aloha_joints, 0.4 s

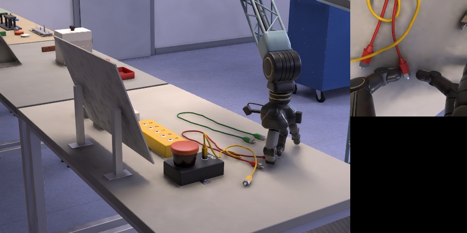R joints -16 84 49 88 100 -51 41, 519 518 4, -1 -3 -100, -56 -83 3, 28, tips 0 -27 158, 30 122 159, 0 25 160, -30 125 157. Torso joints 714. Camera 1031 1958 647, -14 -94 -33, -99 15 0
[-0.277, 1.473, 0.857, 1.534, 1.753, -0.895, 0.721, 0.18, 0.000, -0.027, 0.158, 0.030, 0.122, 0.159, 0.000, 0.025, 0.160, -0.030, 0.125, 0.157, 0.714]

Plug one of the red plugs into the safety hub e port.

[-0.276, 1.491, 0.872, 1.490, 1.766, -0.941, 0.462, 0.19, 0.000, -0.027, 0.157, 0.030, 0.125, 0.156, 0.000, 0.025, 0.160, -0.030, 0.125, 0.156, 0.713]
